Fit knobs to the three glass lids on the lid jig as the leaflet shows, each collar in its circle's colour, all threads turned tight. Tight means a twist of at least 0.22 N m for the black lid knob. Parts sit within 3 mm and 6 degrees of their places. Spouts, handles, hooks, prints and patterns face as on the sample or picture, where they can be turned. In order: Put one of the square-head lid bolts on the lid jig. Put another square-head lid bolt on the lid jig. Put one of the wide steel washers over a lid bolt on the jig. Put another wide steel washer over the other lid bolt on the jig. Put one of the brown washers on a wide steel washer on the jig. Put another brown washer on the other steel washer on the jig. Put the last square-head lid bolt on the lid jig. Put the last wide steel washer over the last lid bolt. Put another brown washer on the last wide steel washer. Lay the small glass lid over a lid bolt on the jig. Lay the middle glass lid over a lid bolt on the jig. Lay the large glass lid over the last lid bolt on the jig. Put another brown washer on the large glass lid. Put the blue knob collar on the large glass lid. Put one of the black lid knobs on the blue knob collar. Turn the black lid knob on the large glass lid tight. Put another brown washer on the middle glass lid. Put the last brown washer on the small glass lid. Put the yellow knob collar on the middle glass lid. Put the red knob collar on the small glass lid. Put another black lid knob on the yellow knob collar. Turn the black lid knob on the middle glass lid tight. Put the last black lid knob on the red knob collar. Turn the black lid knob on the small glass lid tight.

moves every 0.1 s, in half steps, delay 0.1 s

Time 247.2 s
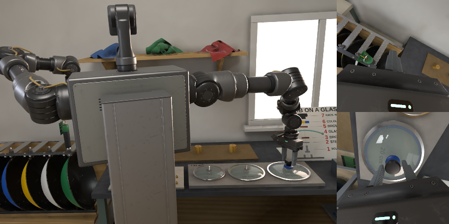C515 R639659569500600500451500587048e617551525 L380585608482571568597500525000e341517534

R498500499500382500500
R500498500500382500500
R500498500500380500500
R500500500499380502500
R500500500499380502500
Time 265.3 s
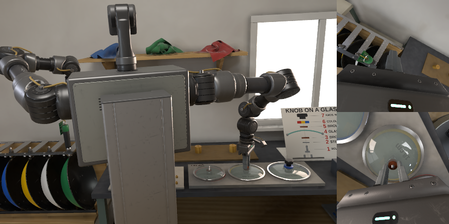C515 R588664572500600500446500416025e614553534 L380585608482571568597500525000e341517534

hold
hold
R500500500500500500512
hold
hold
hold
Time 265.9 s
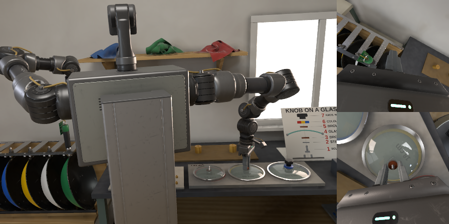C515 R588664572500600500446500416034e613554534 L380585608482571568597500525000e341517534

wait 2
R498498499
R498490499
R500482500
R500470500
R498462499
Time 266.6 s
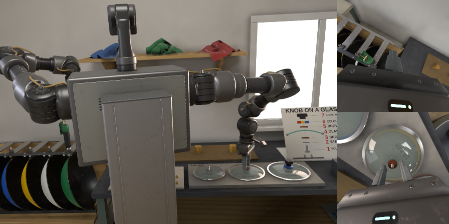C515 R588663572500600500446500416037e614553533 L380585608482571568597500525000e341517534

R487456499500496500500
R472456500500488500500
R452464499500480500500
R436474499500474500500
R415486498498468499500
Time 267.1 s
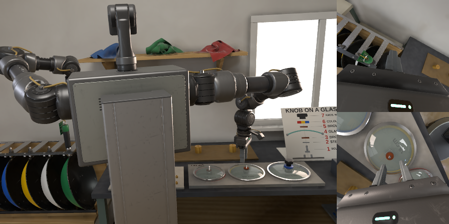C515 R583653572500600500452500412037e615551531 L380585608482571568597500525000e341517534

R402494497498462499500
R394500498500458500500e459502580
R393502497500456500500
R394500498500458500500
R393500497499458502500
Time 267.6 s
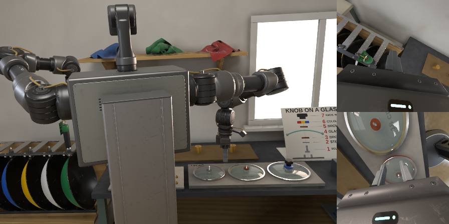C515 R559651572501600501483501401037e606552548 L380585608482571568597500525000e341517534

R393500497499458502500
R393500497499458502500e410508588
R393500497500458500500
R394500498500458500500
R393500497500458500500
